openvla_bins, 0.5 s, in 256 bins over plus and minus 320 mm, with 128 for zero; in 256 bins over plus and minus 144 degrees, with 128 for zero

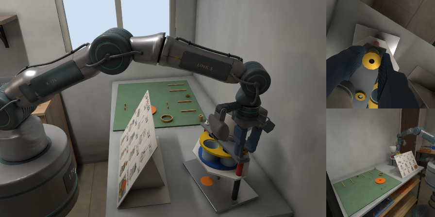R 242 135 768, 1 87 49, -93 19 -32, 29. Base. Camera 733, -1 -87 -49

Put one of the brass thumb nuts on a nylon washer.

128 131 130 128 128 128 0 128 128 128
